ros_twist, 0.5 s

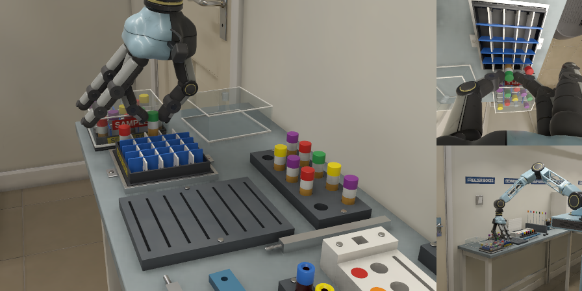R 651 234 83, -9 14 -99, -99 3 10, 15, tips 0 -21 176, 30 110 169, 0 17 178, -30 111 168. Camera 439 -536 370, 36 84 -41, 92 -39 1

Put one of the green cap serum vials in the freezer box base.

twist: {linear: {x: 0.000, y: -0.001, z: -0.034}, angular: {x: 0.00, y: 0.00, z: 0.00}}
gripper: {position: 0.000}
thumb: {thumb_x: 0.000, thumb_y: 0.000, thumb_z: 0.000}
index: {index_x: 0.000, index_y: 0.000, index_z: 0.000}
middle: {middle_x: 0.000, middle_y: 0.000, middle_z: 0.000}
ring: {ring_x: 0.000, ring_y: 0.000, ring_z: 0.000}
